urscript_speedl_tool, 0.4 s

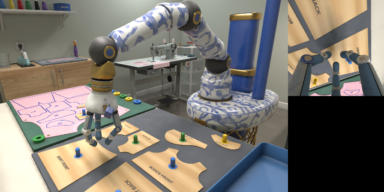R -136 297 506, -12 99 -6, -99 -11 13, 26, tips 0 -21 146, 18 11 147, -18 10 147. Base. Camera 386, -1 32 95, 100 3 0

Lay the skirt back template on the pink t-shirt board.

speedl(in_tool([0.203, -0.122, 0.002, -0.05, 0.06, -0.06]), a=5)
rq_move(208)
set_thumb([0.000, 0.000, 0.000])
set_index([0.000, 0.000, 0.000])
set_middle([0.000, 0.000, 0.000])
set_base([0.000, 0.000, 0.000])
